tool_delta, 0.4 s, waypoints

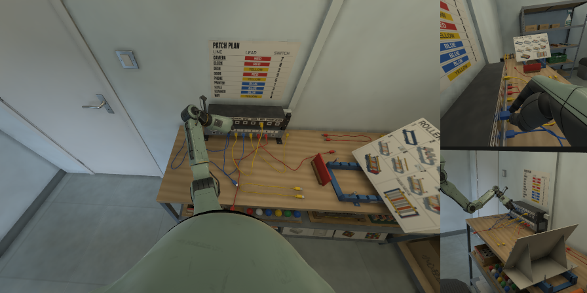R 47 600 653, 27 75 61, 92 -1 -40, 0, tips 14 50 147, 21 70 152, 8 53 85, -14 49 76. Base. Head 2 51. Camera 769, 0 77 63, 100 0 0

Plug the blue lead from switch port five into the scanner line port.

R494506499502501499500t505497502i501496498m500500504r500500503 B501500500
